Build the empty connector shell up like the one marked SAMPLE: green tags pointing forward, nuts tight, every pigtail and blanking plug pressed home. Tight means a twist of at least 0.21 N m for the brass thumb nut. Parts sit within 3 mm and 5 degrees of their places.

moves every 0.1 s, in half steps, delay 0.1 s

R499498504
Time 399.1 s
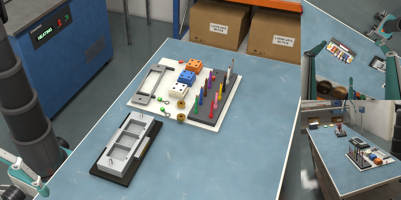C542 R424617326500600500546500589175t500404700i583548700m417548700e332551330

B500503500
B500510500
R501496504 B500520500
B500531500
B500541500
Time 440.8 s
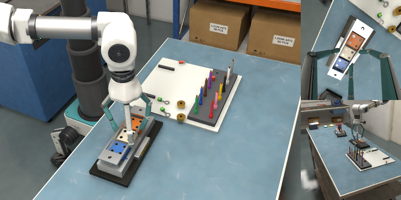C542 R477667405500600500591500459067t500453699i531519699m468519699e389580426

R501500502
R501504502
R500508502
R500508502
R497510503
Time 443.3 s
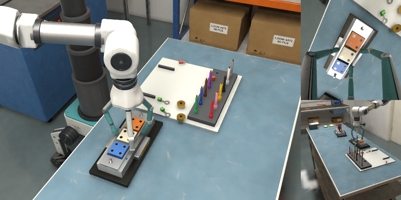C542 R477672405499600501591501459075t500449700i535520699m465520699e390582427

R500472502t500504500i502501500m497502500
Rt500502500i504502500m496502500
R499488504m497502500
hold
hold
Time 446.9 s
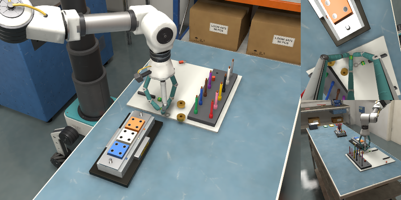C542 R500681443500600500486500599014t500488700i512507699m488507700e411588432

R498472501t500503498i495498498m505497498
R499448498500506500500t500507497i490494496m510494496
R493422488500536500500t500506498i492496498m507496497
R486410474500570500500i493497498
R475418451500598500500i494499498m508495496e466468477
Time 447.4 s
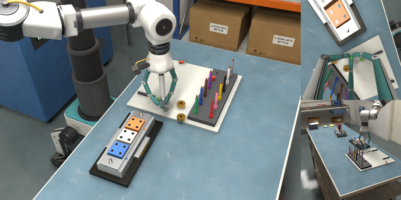C542 R499670441500600500503500600010t500490699i510504699m489507700e408584429

R466438430502610500500i495502499m509494496
R457462413502614500500i494501498m510493496
R453478408502616500500t500505498i492501498m510492496
R451486406500616502500t500506498i491500498m511492496
R452488404500616502500m510492496
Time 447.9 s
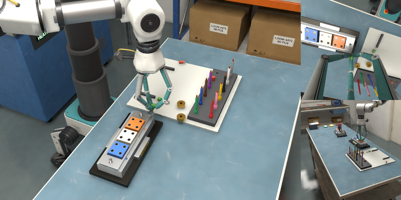C542 R491662425500600500570500571009t500491699i510504698m489507699e401580426

R453488404500614502500
R454488402498614500500i492501497
R452488404498614500500
R452488404498614500500
R452488404500616500500
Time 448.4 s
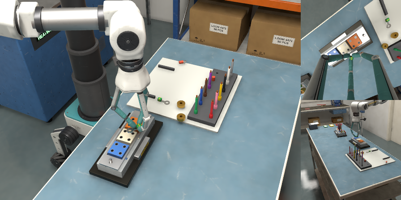C542 R481660404500600500600500494009t500491699i509505698m488507699e393577425

R453490404498614500500
R454500410498608500500e491492496
R458510420498594500500
R471524443500564500500t500505498i493502498m511491495
R484530471
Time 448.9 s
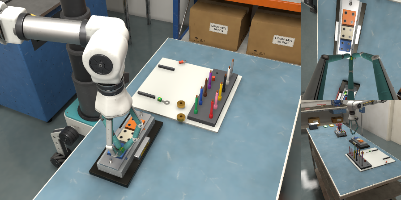C542 R471661383500600500563500422009t500491698i509505698m488507699e389576424

R496528493
R498516501
R499506504
R499502504498500500500
hold
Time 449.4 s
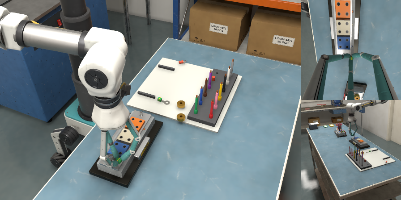C542 R470665381500600500560500420009t500491698i508506698m487507699e390577425

hold
hold
R499498504500496500500
R496498507501478494500t499504499i494501499m513492495
R495500511502462490500
R494498509502464490500
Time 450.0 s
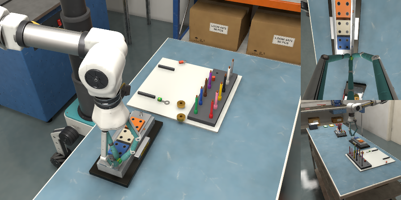C542 R471666382501600500562500422009t500491698i509506698m487507699e389577425

hold
R499500504
R501506504500498498500
R499510504
R497510503
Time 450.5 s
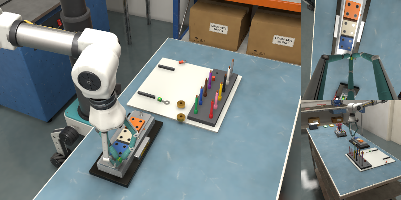C542 R470667383505600502574497433010t500491699i509506699m488507699e386577425

R497510503
R499512504
R500510502
R499510504
hold
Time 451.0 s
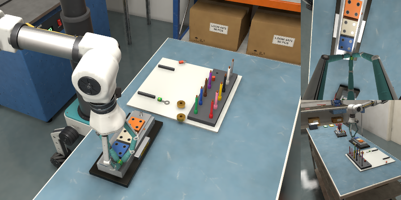C542 R470669383505600502574498433010t500491699i509506699m488507699e387578425

hold
hold
R497492503498496493500
R495486503497492487500
R493480502
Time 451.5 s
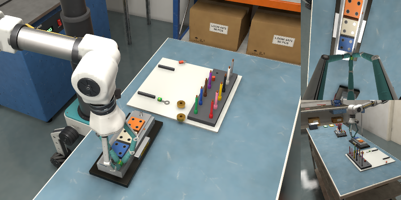C542 R470670383507600501575496434009t500491699i509506699m488507699e386578425

R495478503500496492500
R500476502
R501478504
R499486504
hold
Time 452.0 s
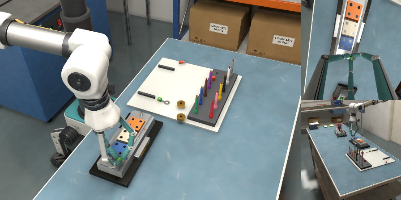C542 R470666383512599501576492436009t500491699i509506699m488507699e381574424

hold
hold
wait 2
R498498501502504499500
R496498499503506495500
R496498499503506495500
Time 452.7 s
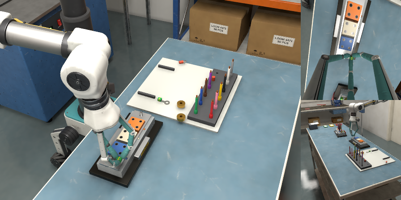C542 R470666383513599502575492434009t500491699i509506699m488507699e381574425

hold
R499502504
R501506504i492501497
R501510504
R500510502
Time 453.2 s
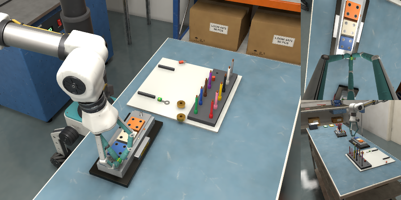C542 R470667383514599503574491433009t500491699i509506698m488507699e380574425

R500508502
R500508502
R499508504
R497510503
hold
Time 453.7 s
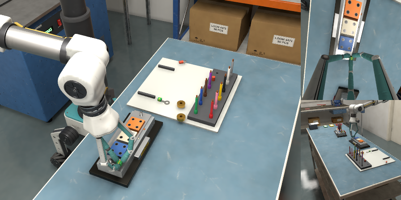C542 R470670382514599503574491433009t500491699i509506698m488507699e381576425

hold
R499496504
hold
hold
hold
hold
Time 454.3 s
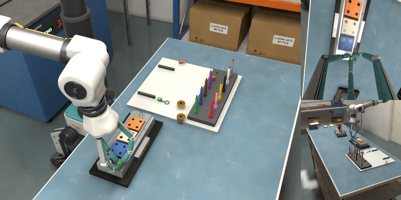C542 R470670383514599503574491433009t500491699i509506698m488507699e381576425

hold
Rt499503499i494501498m510494496
Rt500501500i498500500m504498499
Rt500499500i501500500m499500500
Rt500499500i501501500m499500500
Rt500498500i501502500m499501500
Rt500497500i502502500m498501500
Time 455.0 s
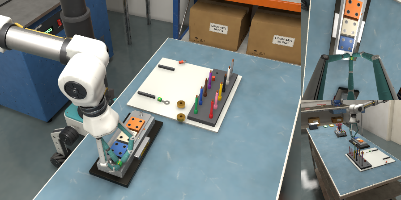C542 R470670383514599503574491433012t500490699i510506699m486507699e381576425

Rt500493500i504503500m495503500
Rt500491500i507504500m492505500
Rt500493501m492505501
R499498504t500494501m498501500
R499496504t500494501i501501501m502499500
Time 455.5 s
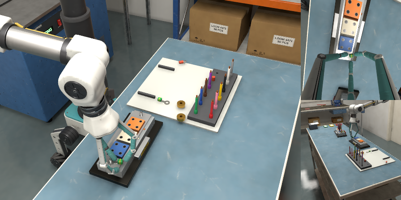C542 R470670383514599503574491433029t500482699i517510699m479512699e381576425

R499474506i501500501
R503448513500502502500t500496501m502499500
R514426543501520502500t500500501
R530424579505542505500t500502500
R545444618506562508500
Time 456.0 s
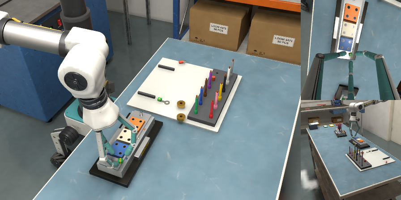C542 R470664384514599503572492431033t500476700i519511700m481511699e380573424

R556468641508572510500
R561494653505576512500
R560508657505578512500
R560520657504578509500
R561524655504580509500
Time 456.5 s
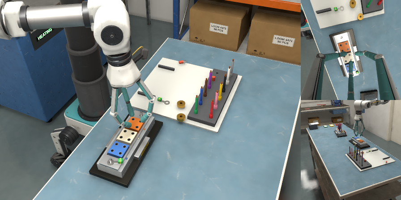C542 R483658416507600501524500403031t500478700i519511700m481511699e388584429

R559532654502580509500e575582553
R558536650502578509500
R554548641500570508500
R548560625501560506500
R532566588499540504500
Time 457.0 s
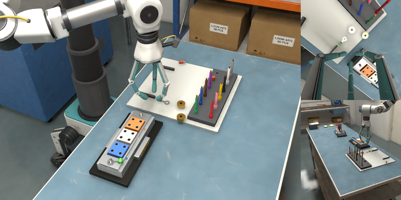C542 R494665444502600501474501404031t500478700i519511700m481511699e402599439

R517560549
R503542519
R499524506500502500500
R500510502
R500504502
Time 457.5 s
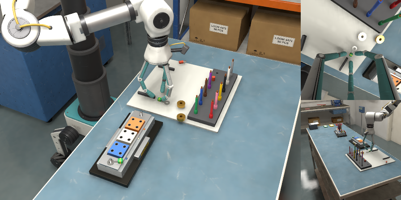C542 R498677455500600501457500410031t500478700i519511700m481511699e407607448

hold
hold
R500498502
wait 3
R498472500500496500500
R497446497500488500500e500478475
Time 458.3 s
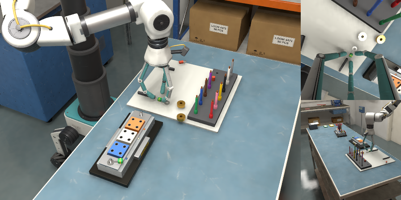C542 R498677455500600501457500410031t500478700i519511700m481511699e407607448

R493422486500454500500
R488420474500418500500
R481430452500392500500
R474448436500382500500
R469468424500380500500
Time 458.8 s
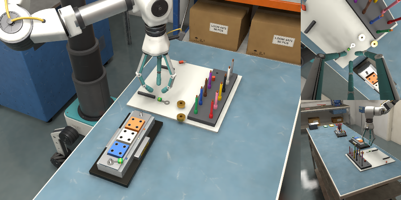C542 R496663450500600500503500400031t500478700i519511700m481511699e405596437

R467484418502380500500
R465492415502380500500
R466494413500378500500
R466494413500378500500
R465496415500378500500
